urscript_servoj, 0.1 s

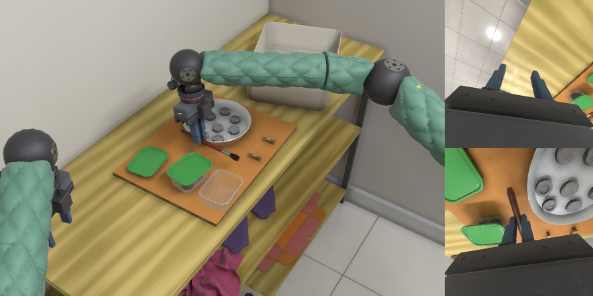R joints 97 17 -89 71 103 -101 41, 892 15 75, -17 0 -98, 24 -97 -4, 11. L joints 107 62 -91 95 99 -103 65, 777 467 162, 0 0 -100, 52 -86 0, 53. Torso joints 445. Camera 72 632 972, 56 -48 -67, -65 -76 0
servoj([1.6966, 0.3035, -1.5541, 1.2370, 1.8011, -1.7557, 0.7085]) # right
rq_move(230) # right
servoj([1.8712, 1.0825, -1.5876, 1.6583, 1.7306, -1.8011, 1.1379]) # left
rq_move(131) # left
set_torso([0.445])

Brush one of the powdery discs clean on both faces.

servoj([1.7115, 0.3583, -1.4872, 1.2345, 1.8427, -1.7166, 0.7875]) # right
rq_move(254) # right
servoj([1.8471, 1.0114, -1.5762, 1.6552, 1.7261, -1.7811, 1.0633]) # left
rq_move(160) # left
